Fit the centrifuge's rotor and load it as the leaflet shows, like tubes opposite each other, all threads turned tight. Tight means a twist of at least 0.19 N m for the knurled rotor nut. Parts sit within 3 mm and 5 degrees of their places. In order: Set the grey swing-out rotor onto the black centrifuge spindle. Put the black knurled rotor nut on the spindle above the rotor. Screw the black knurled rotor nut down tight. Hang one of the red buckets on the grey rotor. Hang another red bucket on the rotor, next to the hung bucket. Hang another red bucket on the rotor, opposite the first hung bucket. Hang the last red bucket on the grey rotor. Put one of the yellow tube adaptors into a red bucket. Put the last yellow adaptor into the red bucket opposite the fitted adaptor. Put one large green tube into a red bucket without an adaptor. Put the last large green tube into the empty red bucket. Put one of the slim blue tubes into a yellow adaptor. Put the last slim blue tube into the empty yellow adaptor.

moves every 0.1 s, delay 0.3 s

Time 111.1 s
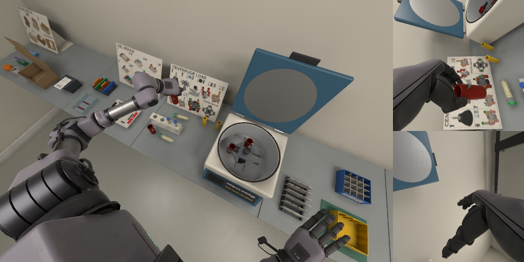C565 R599635230590524535500417556096t515488623i526605624m505606625r484606622l460602603e513640128 L469652380493586550401500486030t515477624i522432625m505431625r488457556l472460550e389616300

B496458454
L501501498 B494449445
B493442437
B492436431
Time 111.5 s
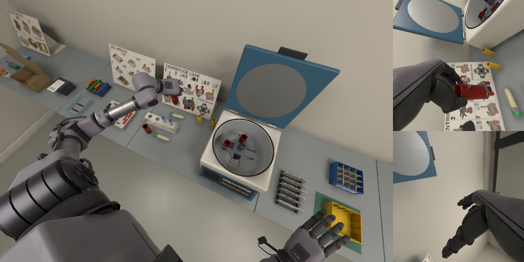C564 R602633227592524532503417555096t515488623i526605624m505606625r484606622l460602603e512639125 L478651382495586550401500490030t515477624i522432625m505431625r488457556l472460550e398615305

B492435429
B492436430
B492440434
B493446440
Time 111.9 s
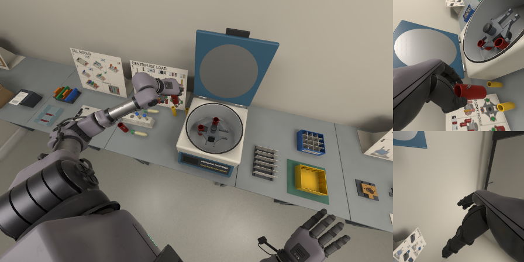C565 R605636225591524533502417556096t515488623i526605624m505606625r484606622l460602603e516641125 L479654378494586550401500488030t515477624i522432625m505431625r488457556l472460550e396618301

B495454449
B496465461
B498476473
B499488486
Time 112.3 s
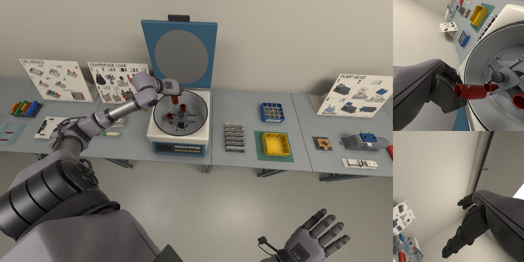C564 R602635221592524532502417556096t515488623i526605624m505606625r484606622l460602603e512640119 L477653374494586550401500489030t515477624i522432625m505431625r488457556l472460550e397617298

hold
hold
hold
hold
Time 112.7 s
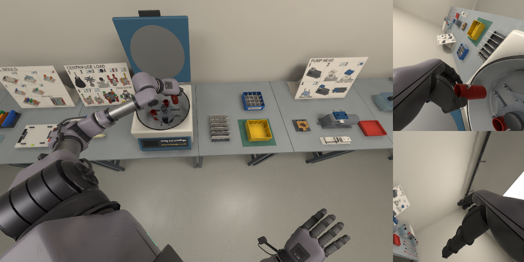C566 R598637225591524535501417556096t515488623i526605624m505606625r484606622l460602603e510642124 L469654376493586550401500487030t515477624i522432625m505431625r488457556l472460550e387619298

hold
hold
L500512500
L500525500
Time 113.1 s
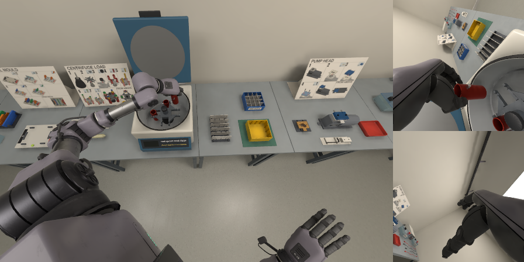C566 R597637226591524535501417556096t515488623i526605624m505606625r484606622l460602603e510642125 L468654377493586550401500487030t515477624i522432625m505431625r488457556l472460550e387619298

L500538499
L500543500
L500537500
L500527500
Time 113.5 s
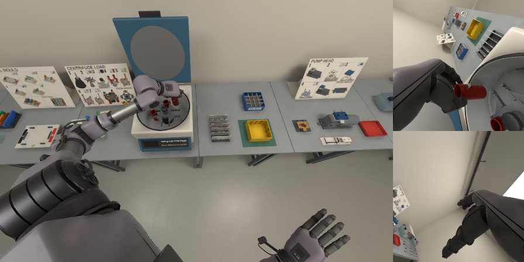C566 R597637226591524534501417556096t515488623i526605624m505606625r484606622l460602603e510642125 L468662377493586550401500487030t515477624i522432625m505431625r488457556l472460550e391627293

L500513500500499500500
L500504500
hold
hold
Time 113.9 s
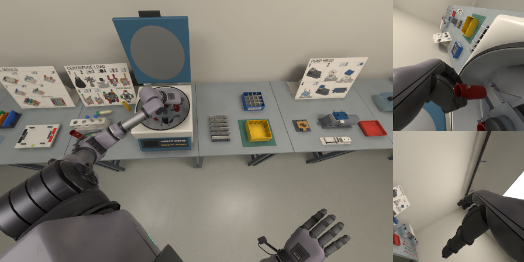C566 R597637226591524534501417556096t515488623i526605624m505606625r484606622l460602603e510642125 L468676377493586550401500486030t515477624i522432625m505431625r488457556l472460550e396634288

hold
hold
L500499500
L499499501
hold
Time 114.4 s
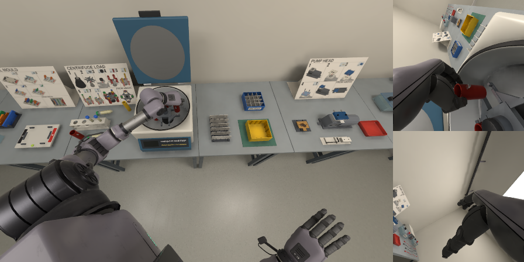C566 R597637226591524535501417556096t515488623i526605624m505606625r484606622l460602603e510642125 L468676377493586550401500486030t515477624i522432625m505431625r488457556l472460550e397634288

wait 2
L500500500499500500500
L500502500498500500500
L500504501498500500500
L500504501497500500500
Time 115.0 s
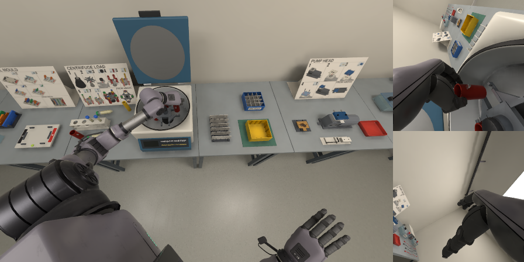C566 R597637226591524535501417556096t515488623i526605624m505606625r484606622l460602603e510642125 L468676377493587549401500486030t515477624i522432625m505431625r488457556l472460550e396634289

L500504500
L499505500
L500506500
L500505500
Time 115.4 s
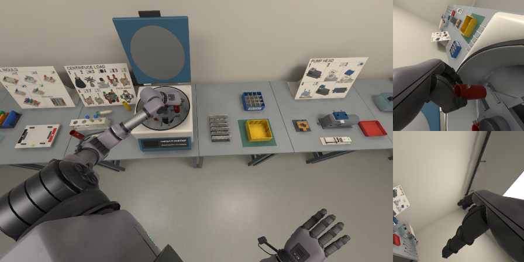C566 R597637226591524535501417556096t515488623i526605624m505606625r484606622l460602603e510642125 L468678377493588546401499486030t515477624i522432625m505431625r488457556l472460550e397634289

L500503500
L500502500500500501500
hold
hold
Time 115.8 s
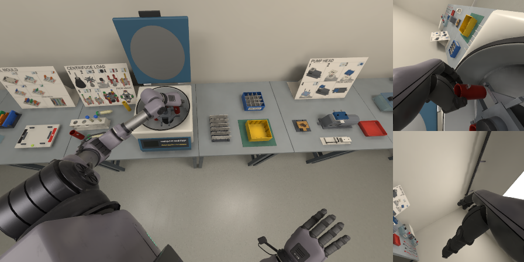C566 R597637226591524535501417556096t515488623i526605624m505606625r484606622l460602603e510642125 L468680377493588546401500486030t515477624i522432625m505431625r488457556l472460550e398635289

hold
L499506500
L499512500
L500518500
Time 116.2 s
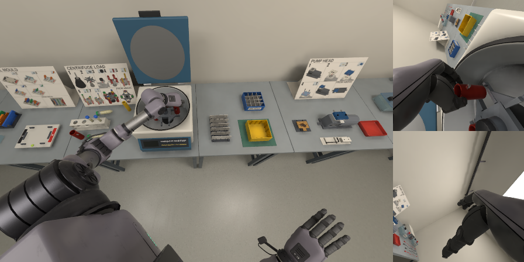C566 R597637226591524535501417556096t515488623i526605624m505606625r484606622l460602603e510642125 L468681377492588546401499486030t515477624i522432625m505431625r488457556l472460550e399636289

L501521500
L500523500
L500522499
L500519499
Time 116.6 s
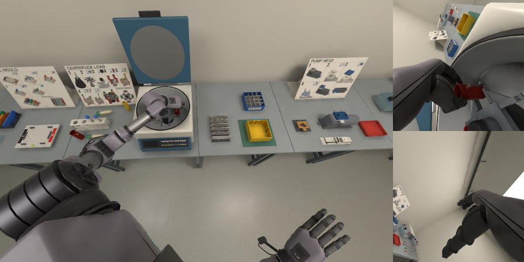C566 R597637226591524535501417556096t515488623i526605624m505606625r484606622l460602603e510642125 L468688377492588546401499486030t515477624i522432625m505431625r488457556l472460550e402639287

L500516500
L500512500
L500508500
hold
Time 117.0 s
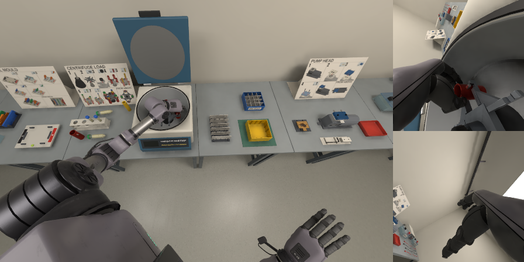C566 R597637226591524534501417556096t515488623i526605624m505606625r484606622l460602603e510642125 L468696377492588546401499486030t515477624i522432625m505431625r488457556l472460550e406642285

L499501500
hold
hold
hold
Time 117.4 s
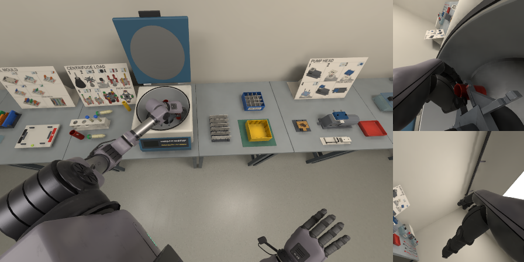C566 R597637226591524535501417556096t515488623i526605624m505606625r484606622l460602603e510642125 L468698377492588546401499486030t515477624i522432625m505431625r488457556l472460550e407642284

L500500500t504470490i499515496m500515495
Lt501489498i500505499m500505499
Lt500501500i500499500m500499500
hold
hold
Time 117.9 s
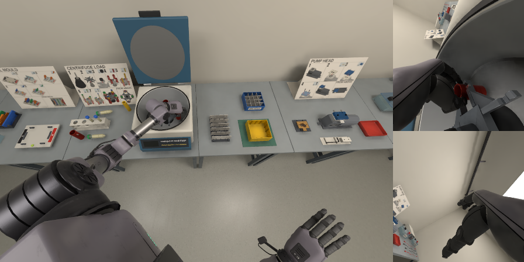C566 R597637226591524535501417556096t515488623i526605624m505606625r484606622l460602603e510642125 L468699377492588546401499486031t515477624i522431625m505431625r488457556l472460550e407642284

Lt500500499i500499500m500499500
Lt500502500i500497500m500497500
Lt500506500i501493500m500493500r500501503l500501502
Lt500505500i500495500m500495500r500501505l501502505
Lt500502500i500498500m500498500r500501505l501502506
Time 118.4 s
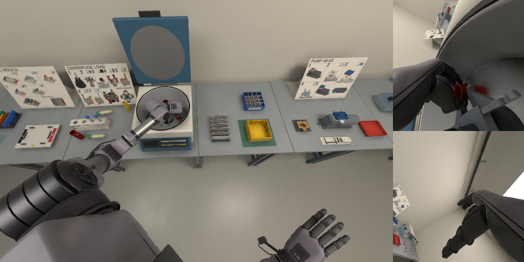C566 R597637226591524535501417556096t515488623i526605624m505606625r484606622l460602603e510642125 L468699377492588546401499486036t515479624i523429625m505429625r488457556l472460550e407642284

Lt500499500r500501505l500502505
Lm500501500r500501505l500501504
Lr500501504
hold
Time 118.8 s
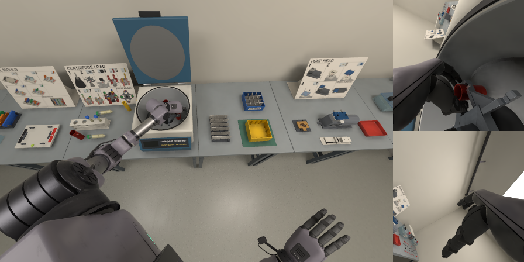C566 R597637226591524535501417556096t515488623i526605624m505606625r484606622l460602603e510642125 L468699377492588546401499486045t515484624i523424625m505423625r488458561l473462556e407642284

hold
hold
Ll500500501
hold
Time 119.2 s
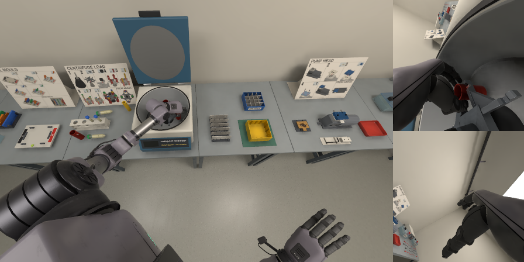C566 R597637226591524535501417556096t515488623i526605624m505606625r484606622l460602603e510642125 L468699377492588546401499486044t515483624i523424625m505424625r489460566l473463559e407642284

L500496500t500501500i500499500m500499500
L500488500
L499477501500499499500t500503500i500496500m500496500
L499465502500498499500t500504500i500496500m500496500
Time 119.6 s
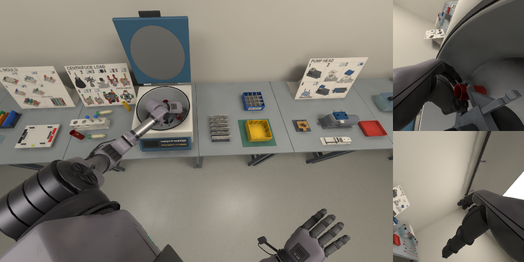C566 R597637226591524535501417556096t515488623i526605624m505606625r484606622l460602603e510642125 L468698377492588546401499486044t515483624i523424625m505424625r489460566l473463560e407642284

L499458506500494500500
L497454511501489500500
L497458513502488500500
L497468511501490500500
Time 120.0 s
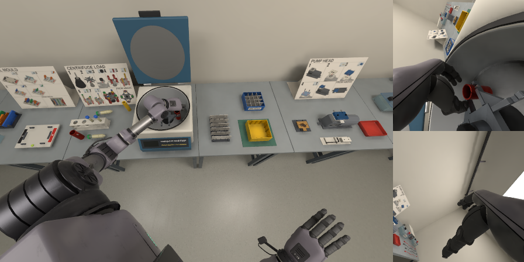C566 R597637226591524535501417556096t515488623i526605624m505606625r484606622l460602603e510642125 L467689377492588546401500484049t515485624i523421625m505421625r489460566l473463560e403639286

L499480507501493500500
L499491503
hold
hold
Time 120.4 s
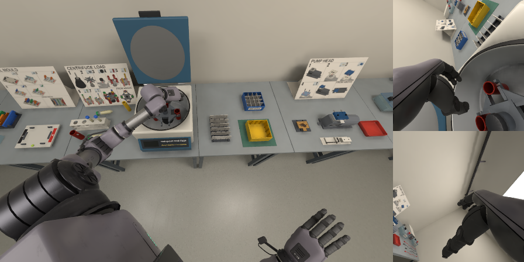C566 R597637226591524535501417556096t515488623i526605624m505606625r484606622l460602603e510642125 L466671382485588545405500468052t515487624i524420625m505420625r489460566l473463560e400635291

hold
hold
hold
L501501500
hold
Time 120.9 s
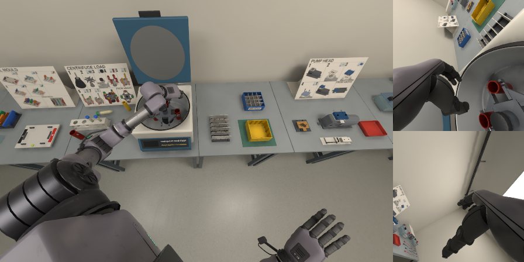C566 R597637226591524535501417556096t515488623i526605624m505606625r484606622l460602603e510642125 L466670382484587546406500467052t515487624i524420625m505420625r489460566l473463560e400635291

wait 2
B500501501
B500503506
B500506516
L499500500 B500511528
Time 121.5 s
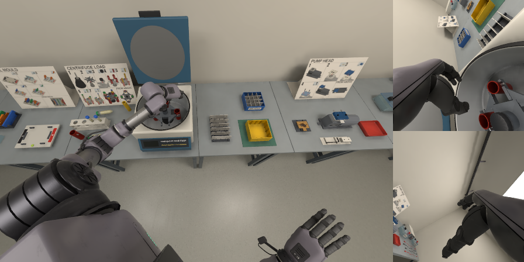C566 R597637226591524535501417556096t515488623i526605624m505606625r484606622l460602603e510642125 L466670382484587546406500467052t515487624i524420625m505420625r489460566l473463560e400635291

B501515539
B501519550
B501522558
B500525565
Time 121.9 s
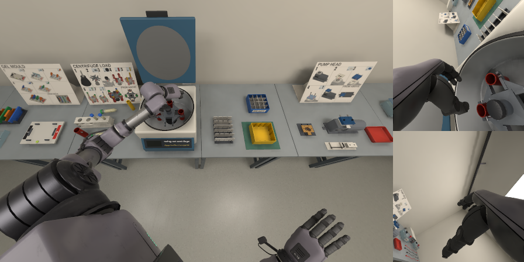C564 R596632236589524538499417556096t515488623i526605624m505606625r484606622l460602603e514638133 L459666387482587545407500463052t515487624i524420625m505420625r489460566l473463560e394630293

B500528571
B500529576
B500530579
B500531579
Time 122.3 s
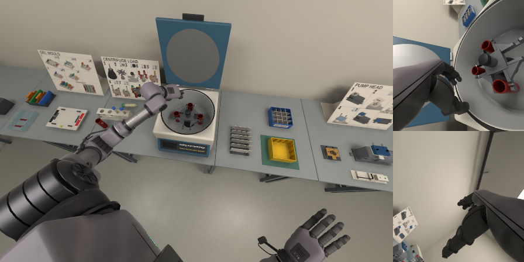C564 R595634238589524540498417556096t515488623i526605624m505606625r484606622l460602603e514640134 L454667386481587545408500461052t515487624i524420625m505420625r489460566l473463560e390632290

B500531578
B500529575
B500526570
B500524565
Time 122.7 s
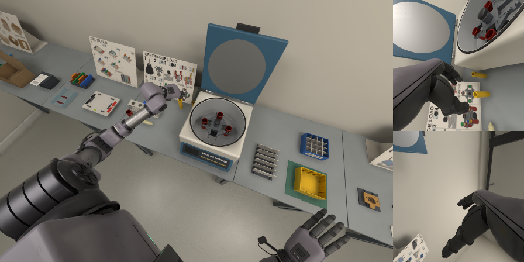C564 R597635235590524537499417556096t515488623i526605624m505606625r484606622l460602603e513640131 L461668386483588545407500464052t515487624i524420625m505420625r489460566l473463560e398633293

B500521556
B500518546
B500514537
B501510527
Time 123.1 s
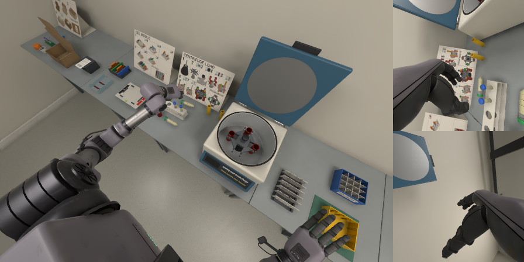C565 R597633238589524539498417556096t515488623i526605624m505606625r484606622l460602603e517638133 L457666386481587545408500461052t515487624i524420625m505420625r489460566l473463560e394631290

B501506515
hold
hold
hold
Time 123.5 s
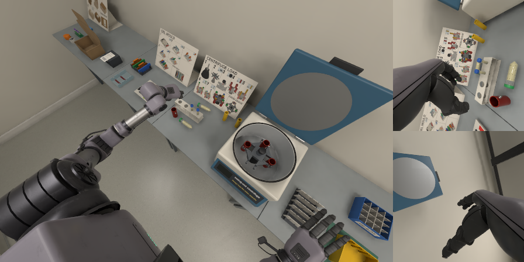C564 R600636228590524536500417556096t515488623i526605624m505606625r484606622l460602603e515641125 L466669382483587546406500465052t515487624i524420625m505420625r489460566l473463560e402634290

hold
hold
hold
L500510502500498500500
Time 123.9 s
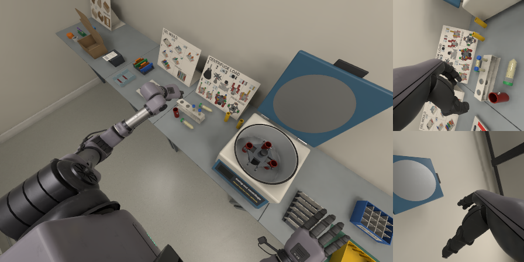C565 R601634228591524534501417556096t515488623i526605624m505606625r484606622l460602603e514639126 L470667384484587546406500467052t515487624i524420625m505420625r489460566l473463560e404632293

L499522504500496500500
L498535506501494500500
L498544507501492500500
L498547508501491501500
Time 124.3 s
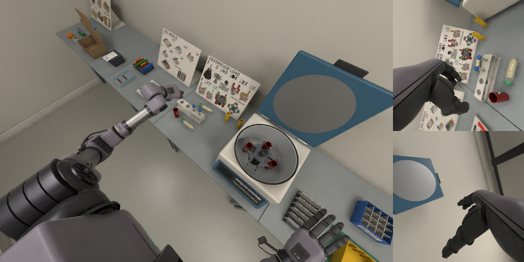C565 R601634228591524534501417556096t515488623i526605624m505606625r484606622l460602603e514639126 L470670384483587545406500465052t515487624i524420625m505420625r489460566l473463560e407635291

L498544507501492501500
L499534506501494500500
L499523504501496500500
L499513502
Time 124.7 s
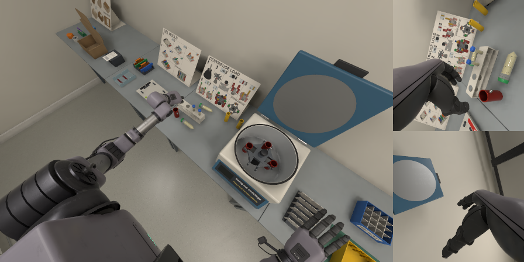C565 R601634228591524534501417556096t515488623i526605624m505606625r484606622l460602603e514639126 L469688388477587544411500454052t515487624i524420625m505420625r489460566l473463560e419642287

hold
hold
L500499501500499500500
hold
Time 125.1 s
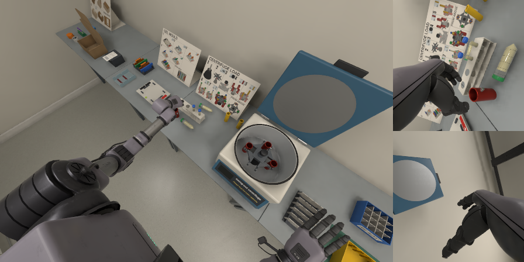C565 R601634228591524534501417556096t515488623i526605624m505606625r484606622l460602603e514639126 L468697389475587543413500450052t515487624i524420625m505420625r489460566l473463560e423643286

L500500500
hold
hold
hold
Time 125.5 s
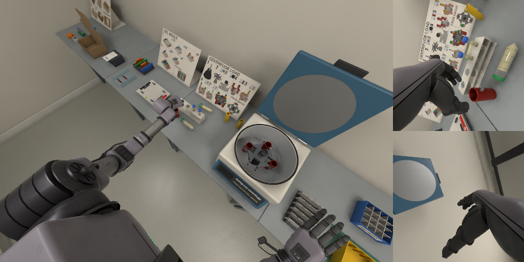C565 R601634228591524534501417556096t515488623i526605624m505606625r484606622l460602603e514639126 L468697389475587543414500449052t515487624i524420625m505420625r489460566l473463560e423643286

hold
hold
L500499500
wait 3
L500509502
L498518504500499501500
L498525505
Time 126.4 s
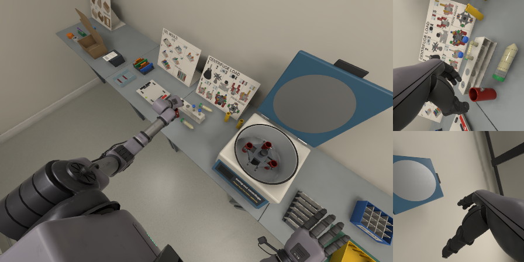C565 R601634228591524534501417556096t515488623i526605624m505606625r484606622l460602603e514639126 L468697389475587543414500449052t515487624i524420625m505420625r489460566l473463560e423643286

L497527506500499500500t500498500i500502500m500502500
L497524505500499500500t500495500l500500499
L497519504t501491500i500504500m500504499r500500498l500499498
L499510502t500500501i500501500m500501500r500500501l500499500
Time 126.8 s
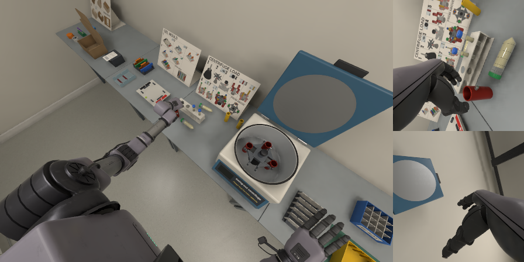C565 R601634228591524534501417556096t515488623i526605624m505606625r484606622l460602603e514639126 L467706391474587543414500448052t515487624i523420625m505420625r489460566l473463560e428644287

L500503500500499500500t500502500l500500501
L500500500
Lt500498500i500502500m500502500
Lt500495500i500505500m500505500
